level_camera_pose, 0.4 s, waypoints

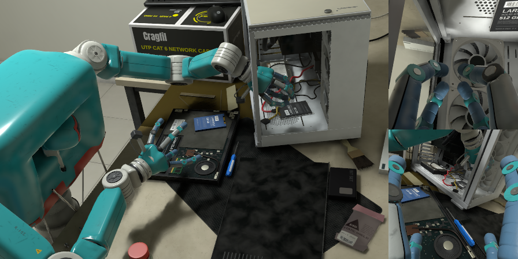R -150 790 1032, 70 -5 72, 65 48 -60, 126, tips 0 -73 123, 72 0 123, 0 72 123, -72 0 123. L 164 789 1177, 77 64 -10, -41 60 69, 20, tips 0 17 123, 17 0 123, 0 -16 123, -16 0 123. Camera 936, -8 59 80, 99 14 0
R462698508570495572565548440126t500500500i500500500m500500500r500500500 L541697544577564490459560569020t500500500i500500500m500500500r500500500

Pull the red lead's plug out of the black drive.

R462697507570495572565548441126 L539695540577564499455555571019
